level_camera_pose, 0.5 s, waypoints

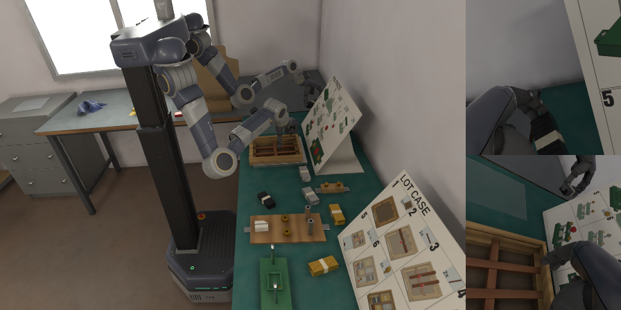R 144 680 1080, 2 100 4, 51 -5 86, 93, tips 15 -7 124, 24 101 126, 6 101 125, -10 41 65, -22 40 59. L 345 684 1425, 9 99 -13, -92 3 -40, 74, tips 15 -2 125, 24 -91 125, 6 -91 125, -10 -43 56, -22 -41 51. Base. Camera 782, -7 56 82, 99 12 0
R536670520502600504551495586093t500500500i500500500m500500500r500500500l500500500 L586671606509599487408503460074t500500500i500500500m500500500r500500500l500500500 B500500500

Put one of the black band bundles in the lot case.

R542668501503600502587496548093i500501500r500499501l501499501 L553668583510598482403506477059t501481500i499509500m500511499r500501500l501501501
